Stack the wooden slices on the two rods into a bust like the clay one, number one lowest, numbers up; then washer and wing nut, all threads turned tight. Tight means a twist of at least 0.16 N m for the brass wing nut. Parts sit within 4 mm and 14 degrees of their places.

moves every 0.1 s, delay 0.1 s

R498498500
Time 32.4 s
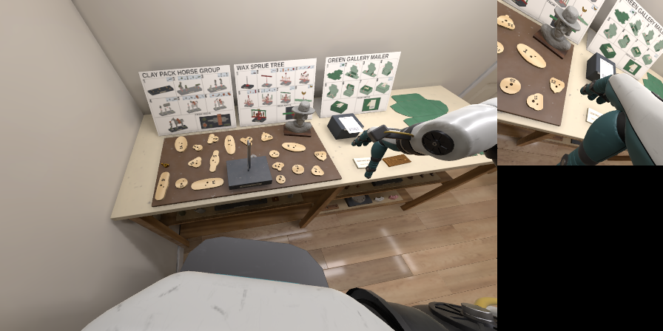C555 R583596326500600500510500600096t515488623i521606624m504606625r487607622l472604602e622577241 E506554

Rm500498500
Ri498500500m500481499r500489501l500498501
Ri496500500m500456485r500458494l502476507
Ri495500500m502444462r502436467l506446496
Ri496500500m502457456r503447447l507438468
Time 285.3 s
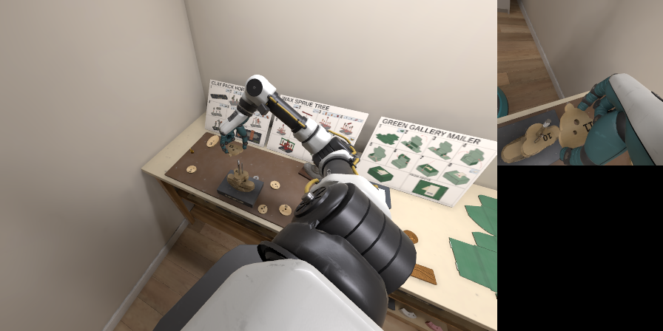C550 R486608360505599485405500468038t514507624i515576625m506545563r490542556l478542550e563588331 E455550

hold
R499499499499500500500
hold
hold
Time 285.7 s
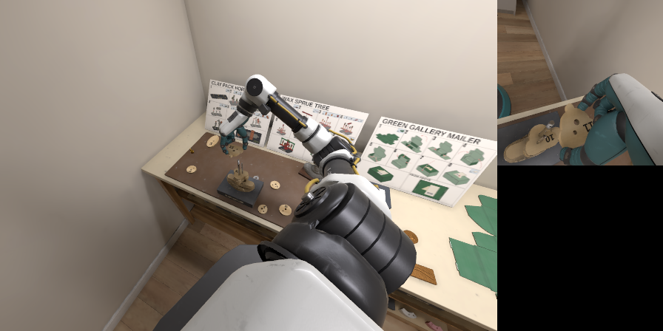C550 R486608360505599484406500467038t514507624i515576625m506545563r490542556l478542550e562588331 E455550

R504499492
R509500485500501500500
R511504482
R509506484
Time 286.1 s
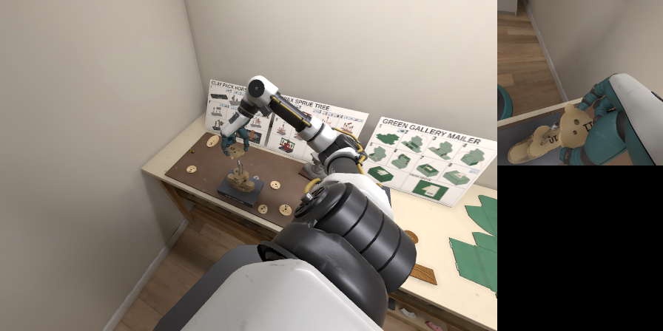C550 R488609358505599484406500467038t514507624i515576625m506545563r490542556l478542550e568584330 E455550

R505506491
R501504497
R498503500
R498503500
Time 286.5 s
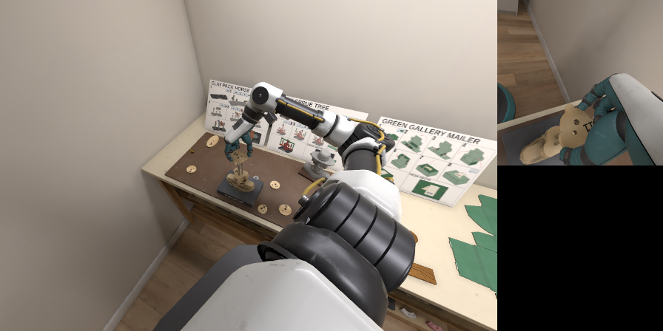C550 R490612354505599484405500468038t514507624i515576625m506545563r490542556l478542550e575575329 E455550

R499502499
R499502499
hold
hold
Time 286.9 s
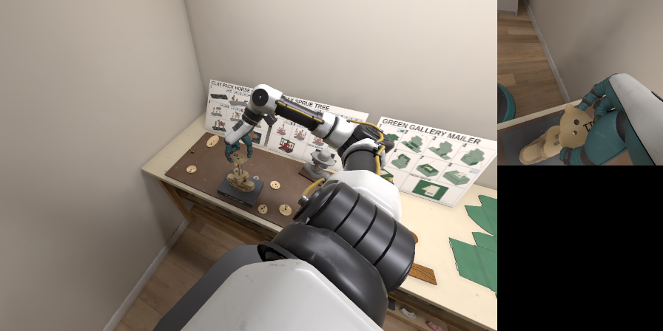C550 R490613354505599484405500468038t514507624i515576625m506545563r490542556l478542550e575576328 E455550

hold
hold
hold
R498499499
hold
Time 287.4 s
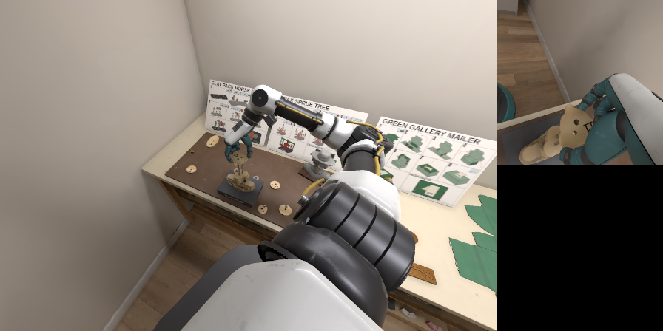C550 R490613354505599484405500468038t514507624i515576625m506545563r490542556l478542550e575577328 E455550

hold
hold
R498505501495501498500t500510499i501491499r499501500
R498511502489501496500t500509500i501492500
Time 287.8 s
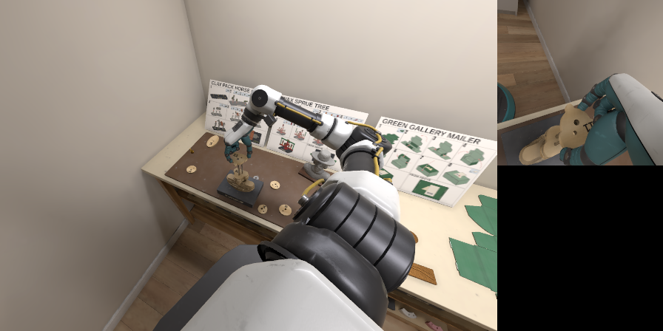C550 R490613354505599484405500468038t514507624i515576625m506545563r490542556l478542550e575577328 E455550

R498511502486500495500t501508500i501493500l500500501
R498505502486499495500t501507500i501494499m500500501r500500501
R498501502486500495500m500499502l501499502
R498500501488500495500t500506500i500495499r500499502
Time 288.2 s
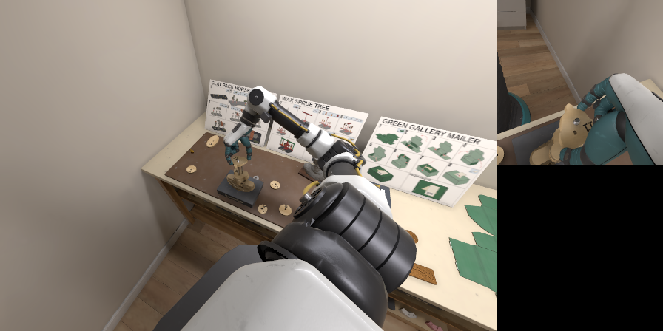C550 R490617354511593465405499468039t515506624i515576626m506545563r490543557l478542551e561593329 E455550

R499498498499500499500m500499502l501499502
R500498496510500503500i500496500m500500502r500499502
R501499496511500504500
R500502497t500506500l500500501
